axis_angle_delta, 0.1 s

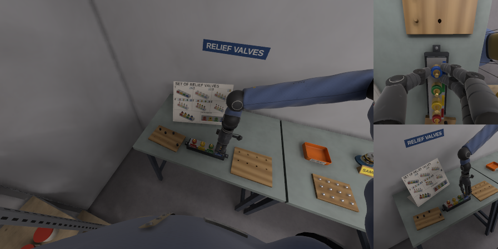R 590 -150 79, 1 0 -100, -95 30 0, 19, tips 0 -22 177, 15 20 178, -15 20 177. Base. Camera 135 3 822, 63 8 -77, 12 -99 0

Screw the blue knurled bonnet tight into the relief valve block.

position: -0.1 0.0 0.1; rotation: 0.00 0.00 -1.00 25.0; gripper: 0.5; thumb: 0.0 0.9 -0.4; index: 0.0 -0.6 -0.2; middle: 0.0 -0.6 -0.2
base: 0.0 0.0 0.0
